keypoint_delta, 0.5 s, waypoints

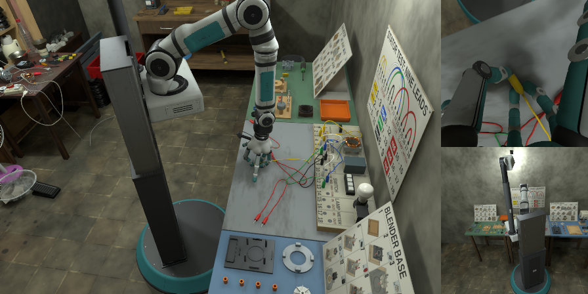R 89 1001 1030, -12 99 -2, 98 12 13, 26, tips 0 -21 146, 112 -37 130, 13 17 146, -12 17 146, -109 -35 133. Base. Camera 1017, -5 66 75, 100 7 0

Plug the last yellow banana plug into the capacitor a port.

R496502499501500502492500501t500504500i495502505m499499499r501499499l505501504 B500500500
